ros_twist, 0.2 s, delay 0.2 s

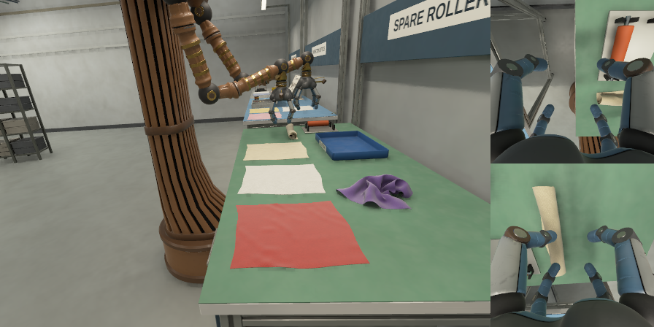R 529 23 910, 0 0 -100, -65 76 0, 86, tips 0 -53 179, 52 0 179, 0 52 179, -52 0 179. L 699 247 946, 0 0 -100, 70 -71 0, 130, tips 0 75 179, 74 0 179, 0 -74 179, -74 0 179. Base. Camera 436 -1435 1186, -9 93 -34, 100 7 -7

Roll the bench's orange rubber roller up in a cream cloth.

right_twist: {linear: {x: -0.008, y: 0.000, z: -0.014}, angular: {x: 0.00, y: 0.00, z: 0.07}}
right_gripper: {position: 0.086}
right_thumb: {thumb_x: 0.000, thumb_y: 0.000, thumb_z: 0.000}
right_index: {index_x: 0.000, index_y: 0.000, index_z: 0.000}
right_middle: {middle_x: 0.000, middle_y: 0.000, middle_z: 0.000}
right_ring: {ring_x: 0.000, ring_y: 0.000, ring_z: 0.000}
left_twist: {linear: {x: 0.010, y: -0.005, z: 0.000}, angular: {x: 0.00, y: 0.00, z: 0.00}}
left_gripper: {position: 0.130}
left_thumb: {thumb_x: 0.000, thumb_y: 0.000, thumb_z: 0.000}
left_index: {index_x: 0.000, index_y: 0.000, index_z: 0.000}
left_middle: {middle_x: 0.000, middle_y: 0.000, middle_z: 0.000}
left_ring: {ring_x: 0.000, ring_y: 0.000, ring_z: 0.000}
cmd_vel: {linear: {x: 0.000, y: 0.000}, angular: {z: 0.00}}
